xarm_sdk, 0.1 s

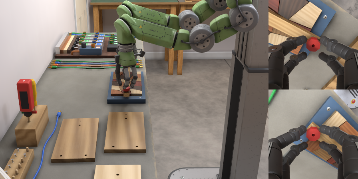R 454 -178 88, 0 0 -100, -65 76 0, 23, tips 19 -20 147, 18 20 147, -18 20 146, -18 -20 146. L 452 130 88, 0 0 -100, -47 88 0, 23, tips 19 20 146, 18 -20 146, -18 -20 147, -18 19 146. Base. Camera 424 1557 679, 0 -92 -40, -100 0 0
right.set_servo_cartesian([453.5, -177.8, 87.6, 179.9, 0.1, -139.2])
right.set_gripper_position(157)
right.move_thumb(18.7, -19.7, 146.7)
right.move_index(18.4, 19.6, 146.7)
right.move_middle(-18.4, 20.0, 146.5)
right.move_ring(-18.4, -19.5, 146.4)
left.set_servo_cartesian([452.2, 130.0, 87.8, 179.9, -0.1, -151.9])
left.set_gripper_position(156)
left.move_thumb(18.6, 19.5, 146.3)
left.move_index(18.4, -19.7, 146.4)
left.move_middle(-18.4, -20.1, 146.5)
left.move_ring(-18.4, 19.4, 146.4)
base.move(0.0, 0.0, 0.0)

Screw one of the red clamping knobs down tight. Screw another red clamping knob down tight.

right.set_servo_cartesian([453.3, -178.5, 88.0, 180.3, 0.2, -110.7])
right.set_gripper_position(159)
right.move_thumb(18.7, -19.3, 146.3)
right.move_index(18.4, 19.4, 146.7)
right.move_middle(-18.4, 20.1, 146.4)
right.move_ring(-18.4, -19.4, 146.5)
left.set_servo_cartesian([452.1, 129.4, 88.2, 180.3, 0.1, -123.9])
left.set_gripper_position(155)
left.move_thumb(18.7, 20.3, 146.2)
left.move_index(18.4, -20.4, 146.3)
left.move_middle(-18.4, -20.6, 146.4)
left.move_ring(-18.4, 19.3, 146.4)
base.move(-0.1, -0.1, 0.0)
